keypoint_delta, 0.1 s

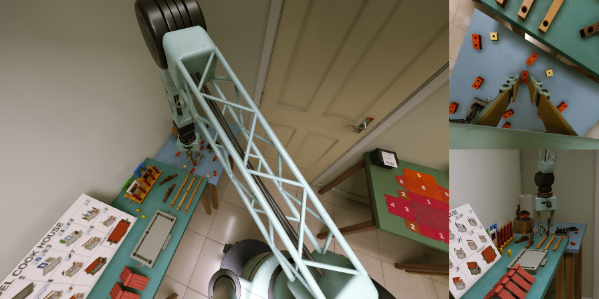R -203 917 544, 0 100 0, -100 0 -2, 27. Camera 944, 0 82 57, 100 0 0

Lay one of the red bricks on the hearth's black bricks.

R500500499482500502518500502
